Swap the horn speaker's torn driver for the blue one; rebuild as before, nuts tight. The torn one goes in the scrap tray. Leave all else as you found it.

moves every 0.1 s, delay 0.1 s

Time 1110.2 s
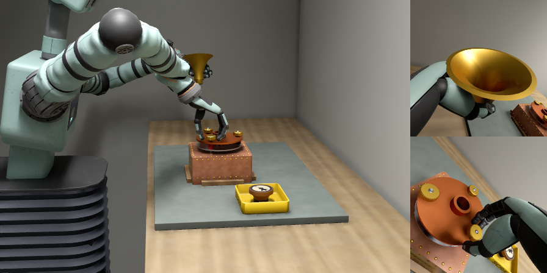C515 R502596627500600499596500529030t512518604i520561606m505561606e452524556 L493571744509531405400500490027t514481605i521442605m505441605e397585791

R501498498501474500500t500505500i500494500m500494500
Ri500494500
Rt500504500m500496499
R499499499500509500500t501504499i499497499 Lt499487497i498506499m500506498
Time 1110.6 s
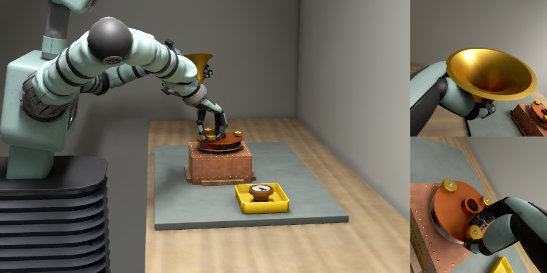C515 R502596627500600500586500550022t512522604i521555606m505556606e450526552 L493572744509531405400500490027t514481605i521442605m505441605e397585791

R498499498500529500500t502512497i499494498m500494498e509490517
R498499499500547500500t502519493i498490496m499491496
R499499500500555500500t502517494
R500498500500557500500t501517494i498488496m499489496
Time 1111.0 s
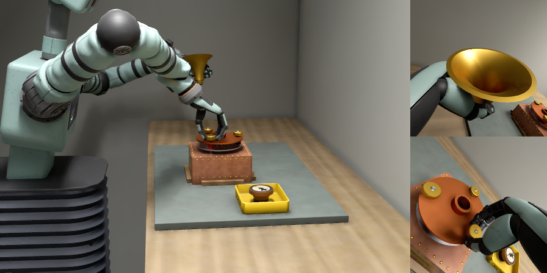C515 R502596627499600500600501492018t513525604i520555605m505556605e456521564 L493571744509531405400500490027t512481605i519442606m505440605e397585791

R499498499500558500500
R499498499500558500500t502518494i498489497m500491497
R499498499499558500500
R498498499499558500500
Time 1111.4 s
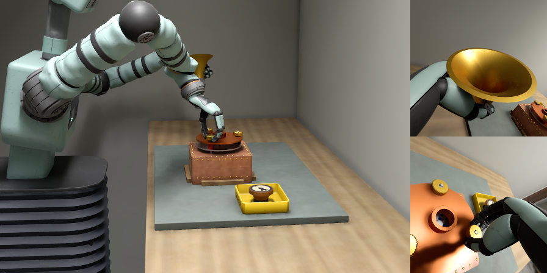C515 R503596627499600501557501418018t512524604i520554605m505555605e464518584 L493572744509531405400500490027t512481605i519442606m505440605e397585791

R498499499500557500500
R498499499500557500500
R498498499500557500500
R498499499500556500500
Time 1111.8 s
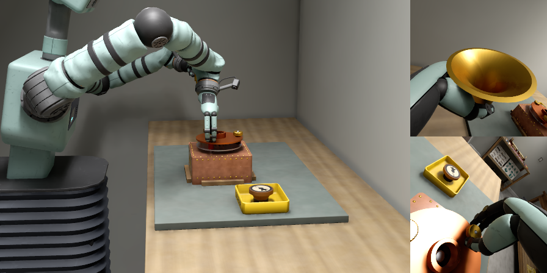C515 R503596627500600501472501404018t513524604i520555605m505555605e470524594 L493572744509531405400500490027t512481605i519442606m505440605e397585791

R498499499500556500500 Lt502488497
R499499499500556500500
R499499499500556500500
R498499499500556500500
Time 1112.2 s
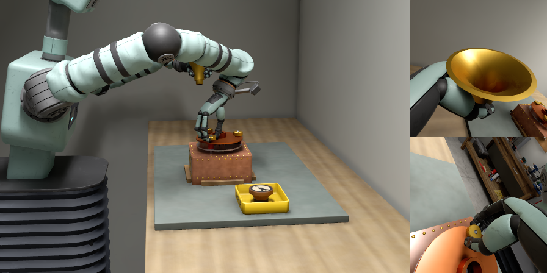C515 R503596627500600500409500459018t513524604i520555605m505554605e474533590 L493571744509531405400500490027t513481604i519442606m505440605e397585791

R498499499500556500500t500518494
R499499499500556500500
R498499498501556500500e488516456
R498499499501557500500
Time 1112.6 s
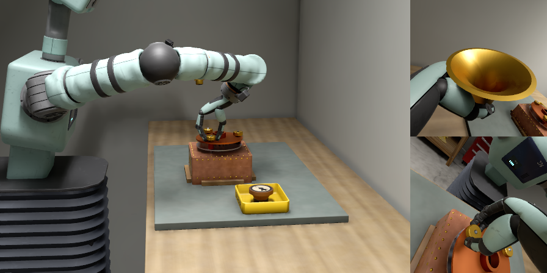C515 R503596627500600500409500542018t512524604i520554605m505554605e471542572 L493571744509531405400500490027t513481604i519442606m505440605e397585791

R499499499500558500500
R499499499500557500500t501517495i499491497m500493497
R499499499500557500500
R499499499500557500500
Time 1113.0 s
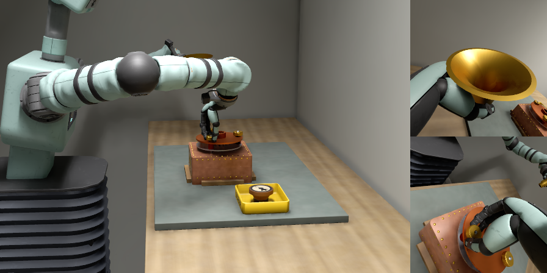C515 R502596627500600499475501597018t512524604i521554605m505555605e460543553 L493571744509531405400501490027t513481604i519442606m505440605e397586791

R499499499501555500500t501516495
R499499499501549500500
R499499500501529500500e489487495
R499498500501509500500
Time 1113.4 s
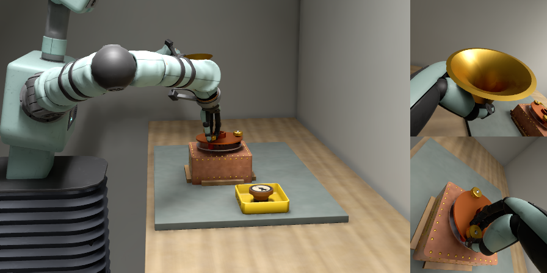C515 R502596627500600500540500592018t511524604i521554605m505555605e452538547 L493571744509531405400501490027t513481604i519442606m505440605e397585791

Rt503517495m500491497
hold
R499498499500500499500t502513496i498493498m500493498
R499499499500501499500t500505499i499498499m500498499
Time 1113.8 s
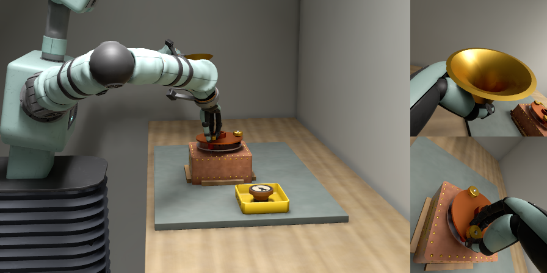C515 R502596627500600501541499591018t511524604i521554605m505555605e451538547 L493571744509531405400500490027t513481604i519442606m505440605e397585791

R499499499500498500500t499500500i500501500m500501500
R499499498499480500500t500499500i500501500m500501500
R500499498499460500500t500498500i500501500m500502500
R500500499500449500500t500497500i500502500m500502500
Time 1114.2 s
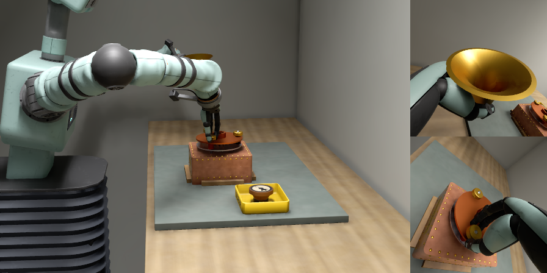C515 R503596626500600499513501599022t511522604i521557605m505556605e455541549 L493571744509531405400500490027t513481604i519442606m505440605e397585791

R499499500500444500500t500496500i500503500m500505500
R498499500500442500500m500504500
R498499500500442500500i500502500m500502500
R499499500500443499500t501499500
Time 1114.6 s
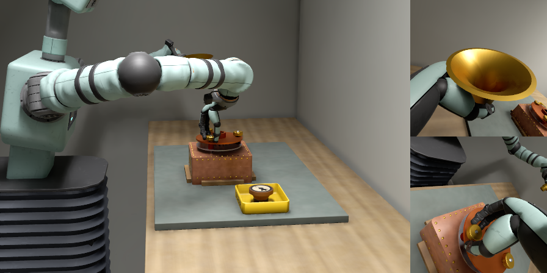C515 R502596626500600501433499574029t511519604i521560605m505561605e467544562 L493571744509531405400500490027t513481604i519442606m505440605e397585791

R500498500500443499500
R499498500499443499500t502499500i499501500m501500500
R498499500499443499500e510478549
R499499500499443499500
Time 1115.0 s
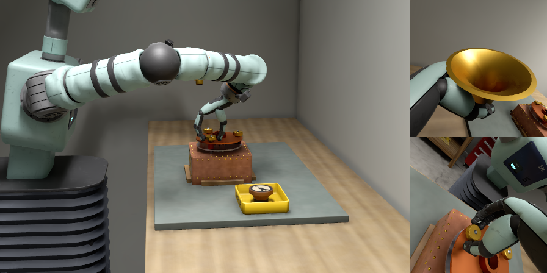C515 R502597627499600502400499497031t512518604i520561605m505561605e474538582 L493571744509531405400500490027t513481604i519442606m505440605e397585791

R499498499499442498500
R499498498499442498500
R499498497499442498500
R499498497499443499500
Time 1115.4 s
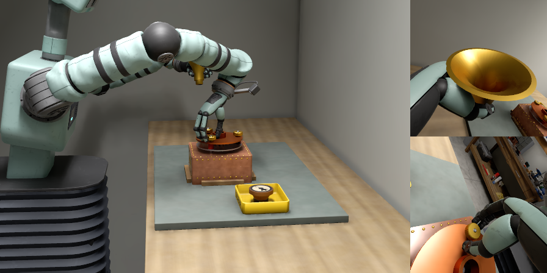C515 R502596627500600501439501421031t513518604i520561605m506561605e472528594 L493572744509531405400500490027t513481604i519442606m505440605e397585791

R499498498499443499500
R499498499500443499500
R499499499500443499500
R499499498500443499500
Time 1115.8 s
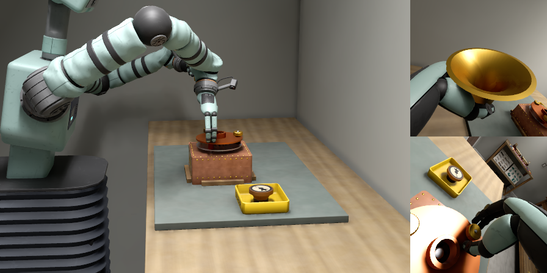C515 R502596627500600500522500402031t513518604i520561605m506561605e467520591 L493571744509531405400500490027t513481604i519442606m505440605e397585791

R499498498500444499500 Lt500488497i500506498
R498498498500444500500
R498498499500444500500
R499499499501444500500
